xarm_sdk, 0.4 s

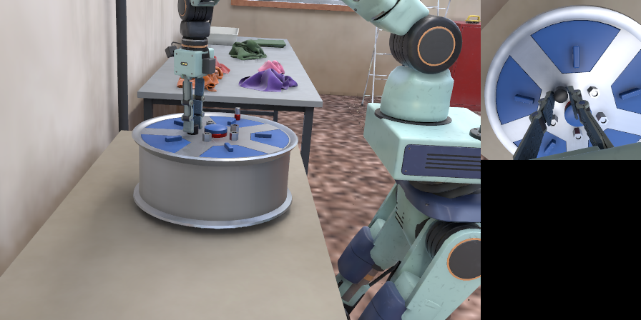R 496 -244 210, 0 0 -100, -41 -91 0, 31. Base. Camera 377 1059 567, 0 -94 -33, -100 -1 5
arm.set_servo_cartesian([495.7, -243.8, 209.7, 180.0, 0.0, -24.3])
arm.set_gripper_position(188)
base.move(0.0, 0.0, 0.0)

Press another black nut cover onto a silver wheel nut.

arm.set_servo_cartesian([495.5, -243.3, 216.6, 179.9, 0.1, -24.5])
arm.set_gripper_position(246)
